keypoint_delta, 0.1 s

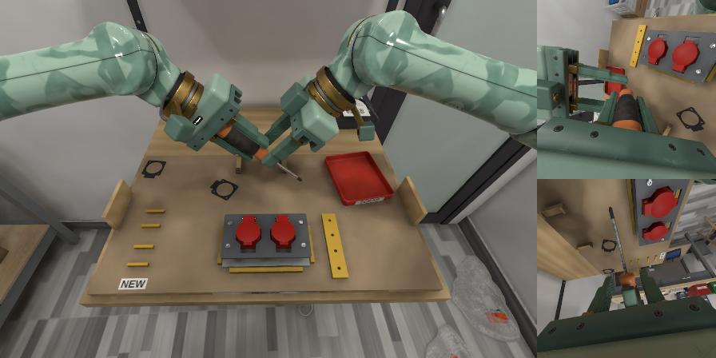R 2 292 314, -64 77 -1, 2 1 -100, 46. L -25 289 314, 71 70 2, -70 71 -1, 31. Base. Head 0 50. Camera 499, 0 77 64, 100 0 0

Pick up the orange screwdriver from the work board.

R532473499501502501495494492 L500500500522478500479521499 B500500500
